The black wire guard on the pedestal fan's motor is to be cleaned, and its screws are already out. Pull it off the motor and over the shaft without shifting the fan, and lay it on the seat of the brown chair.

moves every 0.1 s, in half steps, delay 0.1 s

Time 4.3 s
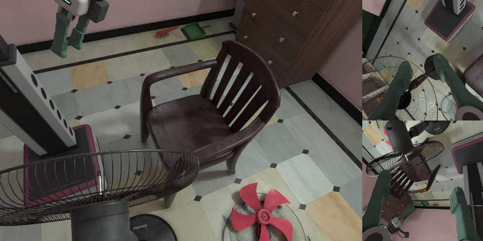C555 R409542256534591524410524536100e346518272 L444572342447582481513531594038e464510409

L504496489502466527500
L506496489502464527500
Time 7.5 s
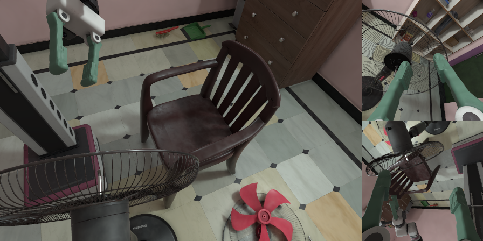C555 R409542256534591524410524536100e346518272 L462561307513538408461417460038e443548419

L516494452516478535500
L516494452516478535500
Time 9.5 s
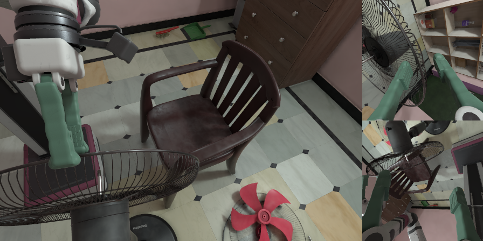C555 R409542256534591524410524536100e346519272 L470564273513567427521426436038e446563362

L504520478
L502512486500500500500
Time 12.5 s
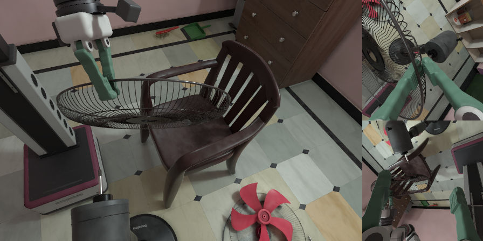C555 R409542256534591524410524536100e346518272 L475574312526585454483457411001e455551394

L522522540527516482500
L521524544527516482500
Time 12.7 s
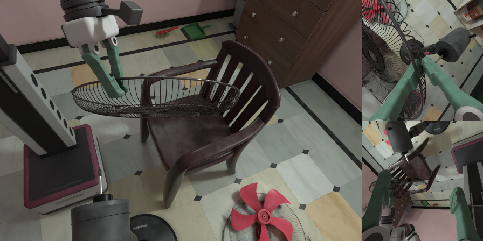C555 R409542256534591524410524536100e346518272 L477576316527587459477465409001e455551395

L521526546527516482500
L520528550529516483500
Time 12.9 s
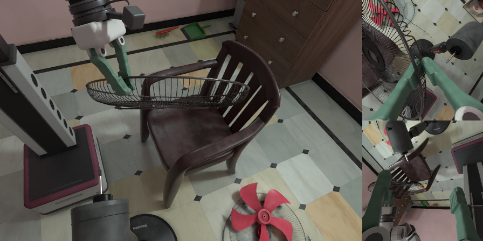C555 R409542256534591524410524536100e346518272 L480580320530589466469475408001e454552397

L518530552527518482500
L515534555527518482500
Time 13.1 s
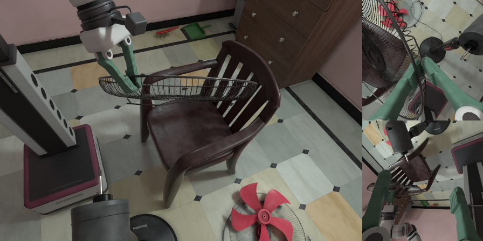C555 R409542256534591524410524536100e346518272 L482584326533590472461486409001e452553399

L514540559527518482500
L511542565528520480500
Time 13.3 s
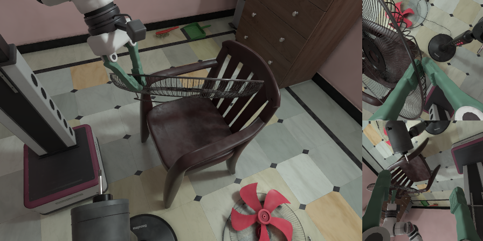C555 R409542256534591524410524536100e346518272 L483589332537591478454497411001e448555402

L507544568526520480500
L504546574524518478500
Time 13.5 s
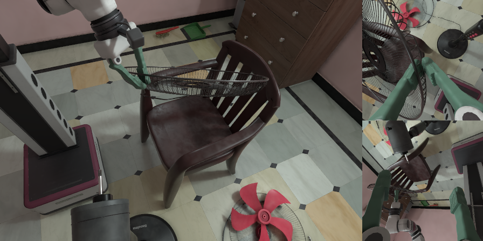C555 R409542256533591524410524536100e346518272 L484594340541590483447508416001e443557407

L499544579524518476500
L493538580523516473500
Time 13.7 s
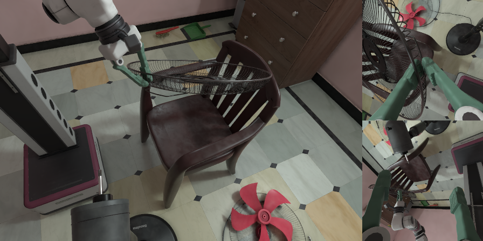C555 R409542256533591524410524536100e346518272 L484601350548587487441521422001e435560412

L488528573520514475500
L485518564520514477500
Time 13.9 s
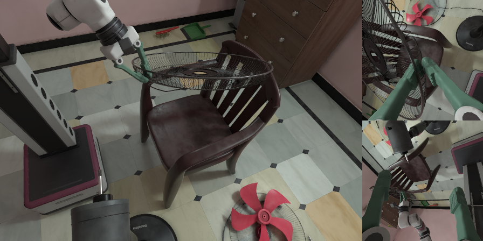C555 R409542256533591524410524536100e346518272 L482604358554583489439531427001e426562417

L487510553518512479500
L489506543513508482500
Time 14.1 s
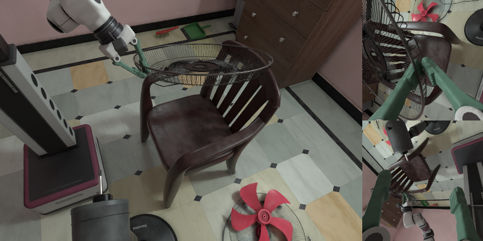C555 R409542256534591524410524536100e346518272 L481605362558581491438537431001e420562421

L490502533511506486500
L492498523511504486500
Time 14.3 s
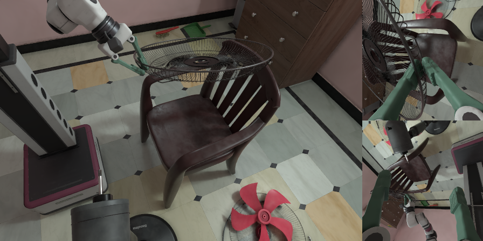C555 R409542256534591524410524536100e346518272 L479606367561579492437542435001e415562423

L494496511508502489500
L497496506505500493500
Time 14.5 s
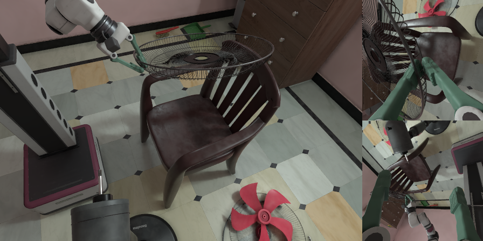C555 R409542256534591524410524536100e346518272 L479606368563578493438544436001e412562423

hold
L500496500503500492500
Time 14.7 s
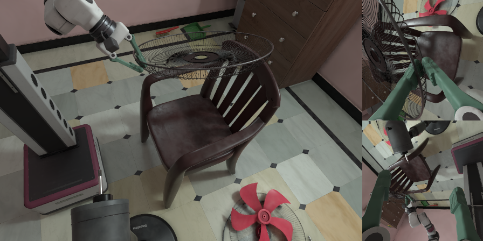C555 R409542256534591524410524536100e346518272 L479606368563577493438545436001e412562423

hold
hold
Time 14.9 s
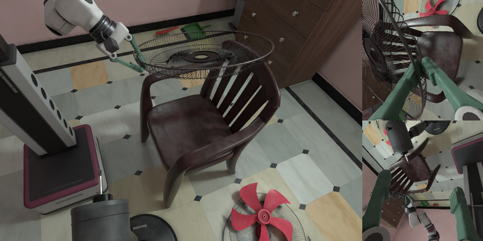C555 R409542256534591524410524536100e346518272 L479606368563577493438545436001e412563423

hold
hold
hold
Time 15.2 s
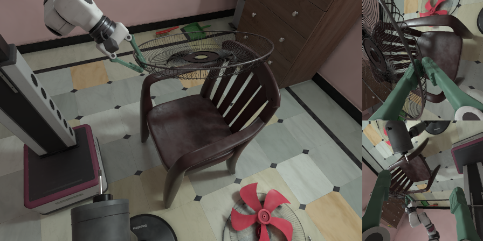C555 R409542256534591524410524536100e346518272 L479606367563577493438545436001e412563423

L502494502
hold
hold
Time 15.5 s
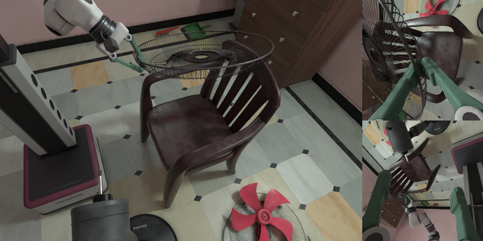C555 R409542256534591524410524536100e346518272 L479606368563577493438545436001e412562423

hold
L498498500
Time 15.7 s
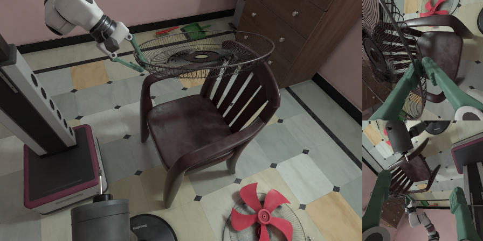C555 R409542256534591524410524536100e346518272 L479606368563577493438545436001e412562423

R496506499e500508500 L498504500e500506502
R498516500e500518500 L500512500e501514504
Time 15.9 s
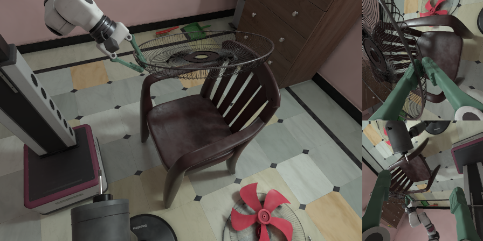C555 R409543256534591524410524536100e346519272 L479607368563577493438545436001e412563423

R498524500e500526500 L500520500503500492500e498524502
R498530500e500532500 L500526500e494532499
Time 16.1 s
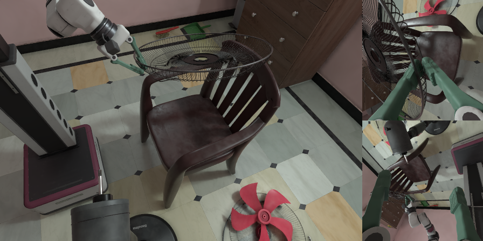C555 R409547256534591524410524536100e346522272 L479610368563577493438545436001e413566424

R498540500e500540500 L498534500e496540499
R498546500e500546500 L498542500e496544499
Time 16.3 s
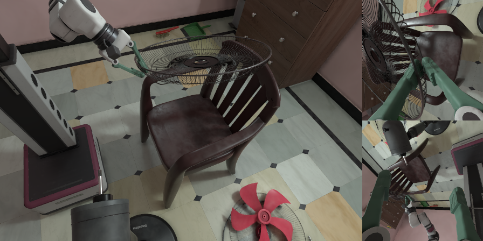C555 R409550256534591524410524536100e346526272 L479613368563577493438545436001e413570423

R498552500e500550502 L498548500e492548497
R498554500e500552502 L498552500e491550494
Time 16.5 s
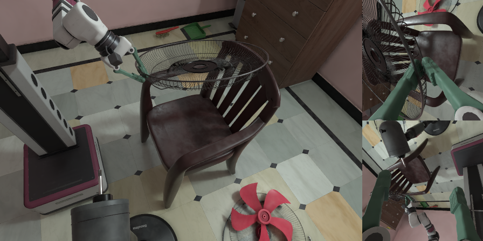C555 R409558256533591524410524536100e346532272 L479621368563577493438545436001e412575423

R498550500e500550502 L498548500e492548497
R498544500e500544500 L498540500e498544500
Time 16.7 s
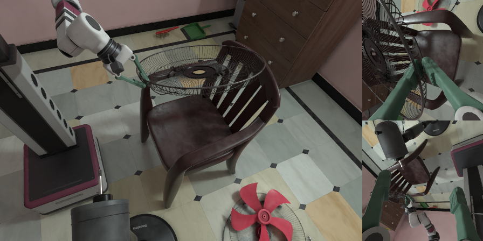C555 R409563256534591524410524536100e345538272 L479627368563577493438545436001e412581423

R498542500e500544500 L498540500e498544500
R498542500e500544500 L498540500e496544499
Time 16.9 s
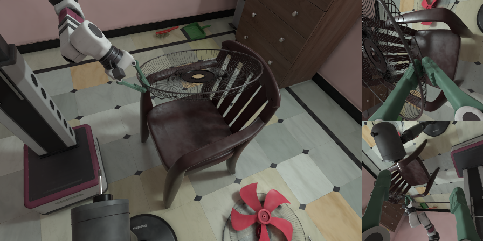C555 R409568256534591524410524536100e345543272 L479632368563577493438545436001e412586423

R496542499e500544500 L498540500e498544500
R496542499e500544500 L500540500e498544500
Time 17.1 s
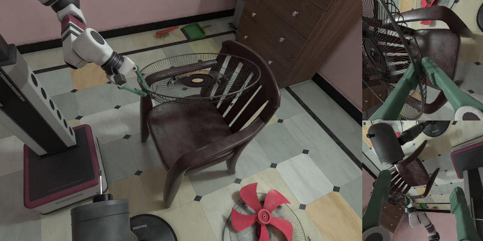C555 R409572256534591524410524536100e345547272 L479635368563577493438545436001e412591423

R498544500e500544500 L500540500e498544500
R498544500e500544500 L498540500e496544499
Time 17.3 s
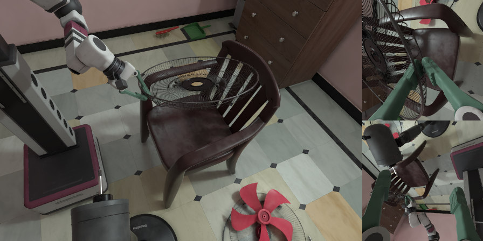C555 R409577256534591524410524536100e345553272 L479640368563577493438545436001e412596423

R498544502e500544500 L498540500e496544499
R498544502e500544500 L498540500e496544499
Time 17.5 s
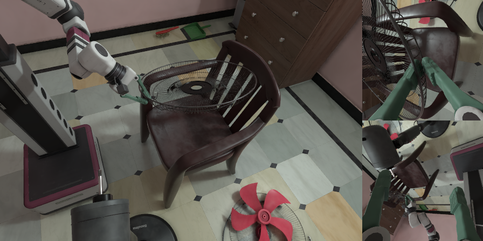C555 R409582256534591524410524536100e345558272 L479645368563577493438545436001e412601423

R498544500e500544500 L498540502e496544499
R498542500e500542500 L498540502e496544499
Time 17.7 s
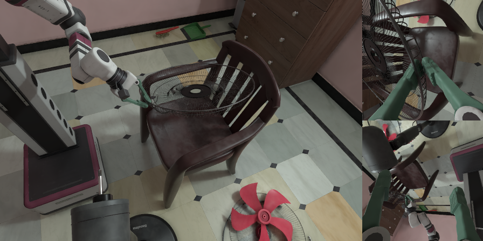C555 R409587256534591524410524536100e345563272 L479650368563577493438545436001e412606423

R498542500e500542500 L498538500e498544500
R498544500e500544500 L500540500e498544500
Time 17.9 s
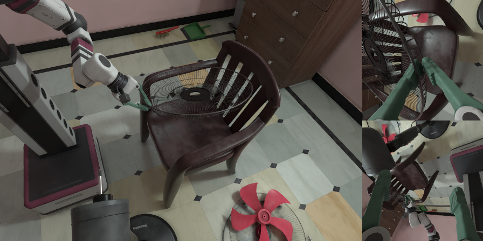C555 R409593256534591524410524536100e345567272 L479656368563577493438545436001e412611423

R498546500e500546500 L500542500e496544499
R498544500e500544500 L498542500e496544499
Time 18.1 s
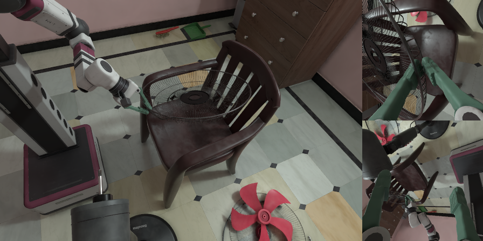C555 R409598256534591524410524536100e345573272 L479661368563577493438545436001e412616423

R498542500e500542500 L498540500e496544499
R498542500e500542500 L498538500e498544500
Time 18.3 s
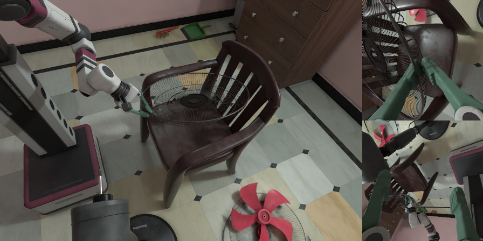C555 R409602256534591524410524536100e345577272 L479665368563577493438545436001e412621423

R498542500e500544500 L500538500e498544500
R498542500e500544500 L500540500e498544500
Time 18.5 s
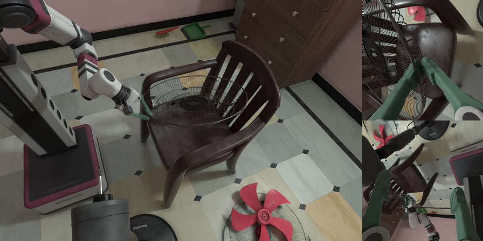C555 R409606256534591524410524536100e345582272 L479670368563577493438545436001e412625423

R498538500e500542500 L498536500e500542500
R498532500e500536498 L498530500e502540502
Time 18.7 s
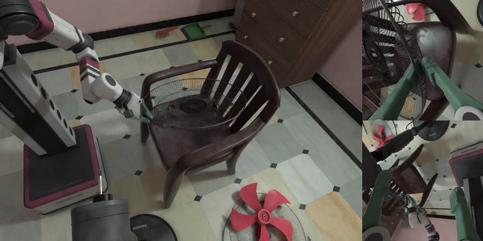C555 R409611256534591524410524536100e345587272 L479674368563577493438545436001e412630423

R498524502e500528500 L498522500e502530502
R498516502 L500512500
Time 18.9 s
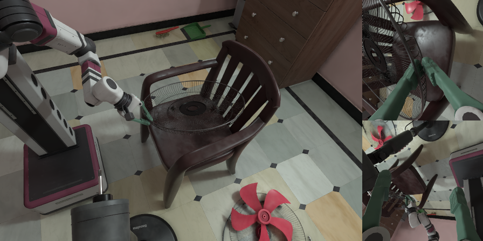C555 R409614256534591524410524536100e346590272 L479677368563577493438545436001e413634424

R498508500 L500504500
hold
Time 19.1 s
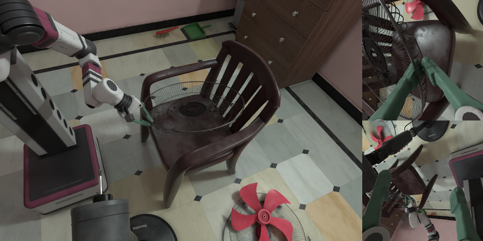C555 R409615256534591524410524536100e346591272 L479678368564577493438546436001e412635423

hold
hold
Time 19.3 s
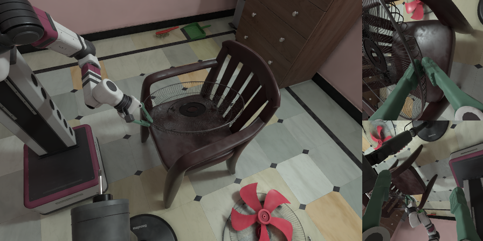C555 R409615256534591524410524536100e346591272 L479678368564577493438546436001e412635423

L502510511501498496500
L503526521500496500500
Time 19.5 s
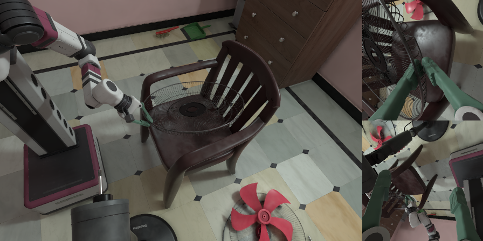C555 R409615256534591524410524536100e346591272 L479680369563577493438544435001e412635423

L501540529501494504500
L503546533501494506500
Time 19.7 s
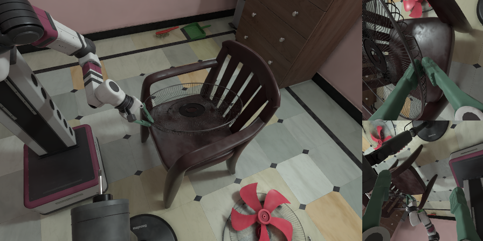C555 R409615256534591524410524536100e346591272 L479685372560580494438541433001e412633425

L503552529504496503500
L503556521507498497500
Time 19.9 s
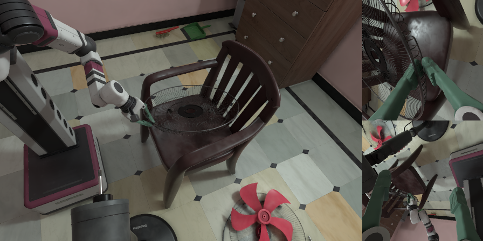C555 R409615256534591524410524536100e346591272 L480690375558581494438540433001e412633425

L500556512511498498500
L499554508513496498500
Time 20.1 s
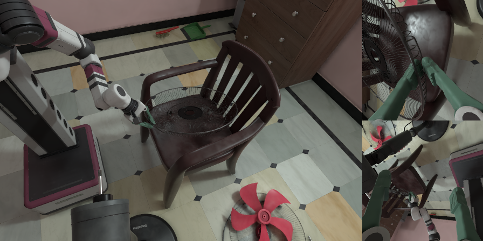C555 R409615256534591524410524536100e346591272 L480699376557582498438541433001e410635423

L499554504516496501500
L497550504520498503500
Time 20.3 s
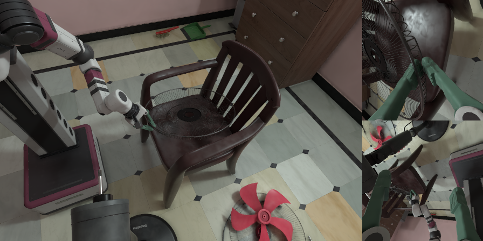C555 R409615256534591524410524536100e346591272 L480705377555583503438543435001e410639418

L496542497522498504500
L499536494520496501500
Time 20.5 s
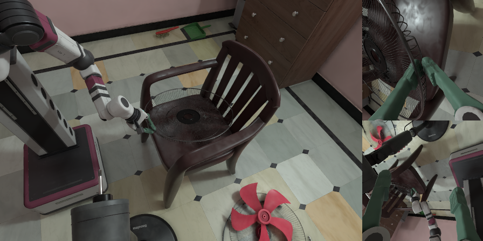C555 R409615256534591524410524536100e346591272 L480710376552585510437546438001e411642413

L500540490520496499500
L502544488522498500500
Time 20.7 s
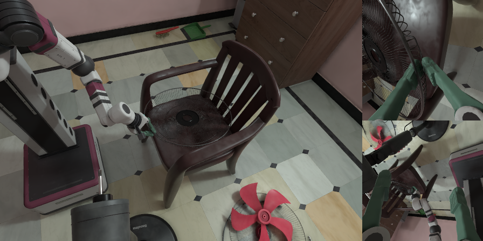C555 R409615256534591524410524536100e346591272 L480714375551585514437548439001e411645407

L500544488522498502500
L502544490520498501500
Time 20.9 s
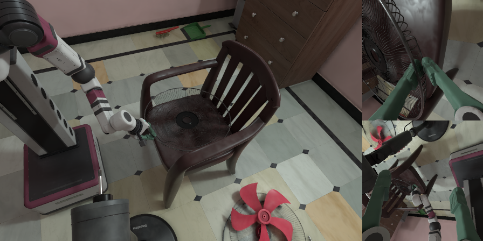C555 R409615256534591524410524536100e346591272 L480721374548585523436552444001e413648400

L499544494514498500500
L498540498511500498500
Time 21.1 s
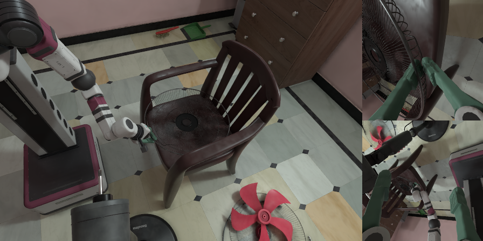C555 R409615256534591524410524536100e345591272 L480726373546585526435553445001e415649394

L498538500
L500534500
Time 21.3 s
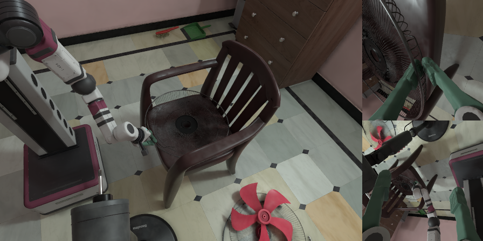C555 R409615256534591524410524536100e345591272 L480730373546584527435553446001e415650390

L500526500
L500518500
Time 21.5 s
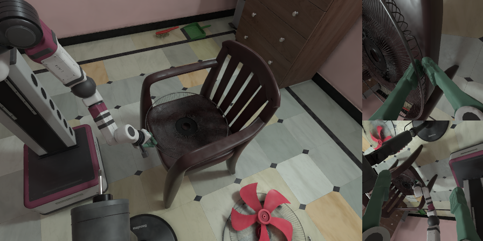C555 R409615256534591524410524536100e346591272 L480733373547584527435553446001e416650387

L498508500
hold
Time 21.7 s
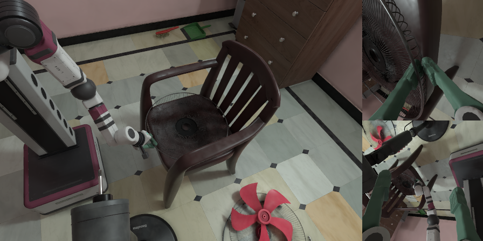C555 R409615256534591524410524536100e346591272 L480735373547584527435554446001e416650386

L500500502
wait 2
L500500502499500504534
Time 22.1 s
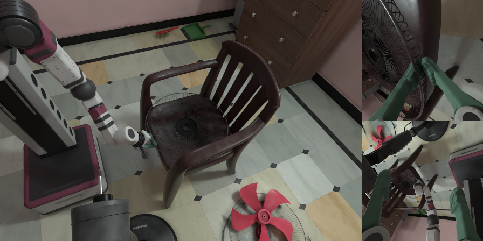C555 R409615256534591524410524536100e346591272 L480735373547584527435554446001e416650386

L498500502
L498500500502500498500
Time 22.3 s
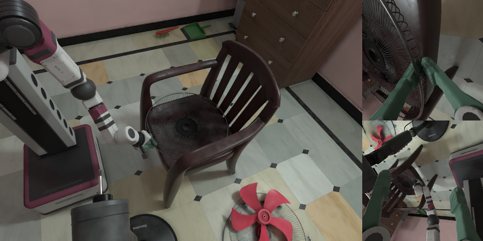C555 R409615256534591524410524536100e346591272 L480734373545585526434552445001e417650387

hold
hold
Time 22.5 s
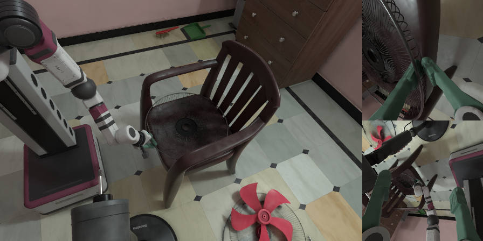C555 R409615256534591524410524536100e346591272 L480735373546585527434552445004e416650386

hold
L498498500
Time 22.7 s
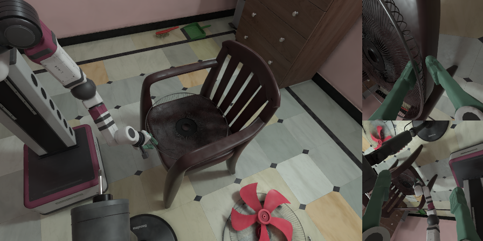C555 R409615256534591524410524536100e346591272 L480735373546585527435553446026e416650386

L498498498
L498498498
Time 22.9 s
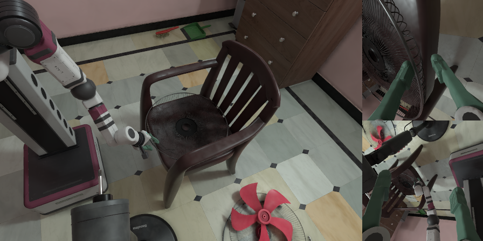C555 R409615256534591524410524536100e346591272 L480734373546585527435553446039e416650386

L498496498
L494482497
